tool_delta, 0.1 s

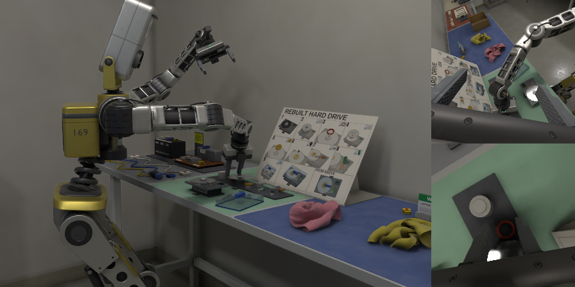R 72 421 1922, -14 91 38, 94 0 35, 39. L 12 1 1922, 30 53 -79, -92 39 -8, 110. Base. Camera 1259, 0 16 99, 100 0 0

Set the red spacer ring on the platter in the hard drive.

R499500500500500500500 L500500500
